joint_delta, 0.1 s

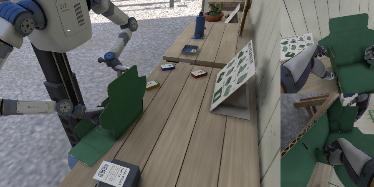R joints -23 49 -34 117 -15 -15 -18, 351 -189 54, 72 -13 -68, 18 98 1, 0, tips 21 48 120, 24 59 126, 5 56 125, -12 53 122, -28 55 109. L joints 21 52 -97 123 -67 -59 135, 327 64 134, 42 -56 -71, -87 -3 -50, 83, tips 14 1 125, 21 -97 125, 4 -97 125, -12 -97 122, -28 -97 106. Torso joints 828. Base. Camera 793 -682 688, -38 72 -58, 91 41 -7

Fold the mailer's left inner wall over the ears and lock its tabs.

R500499500498499500500500t499525485i496477490m500492496r500498499 L498492501492498499500501t502501500m500500500r500500500l500500500 B500500500
